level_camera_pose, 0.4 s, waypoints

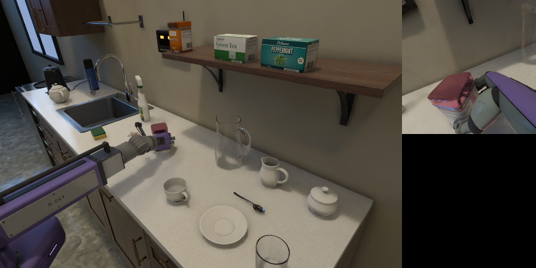R -221 561 1022, -27 50 82, 95 0 31, 68, tips 16 5 123, 21 88 123, 4 88 123, -13 86 120, -28 82 106. Camera 619, -2 47 88, 100 5 0
R445640506473550582595500531068t500500500i500500500m500500500r500500500l500500500

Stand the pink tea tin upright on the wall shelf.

R445639506473550582595500531053t499529495i499481500m500492499r501496500
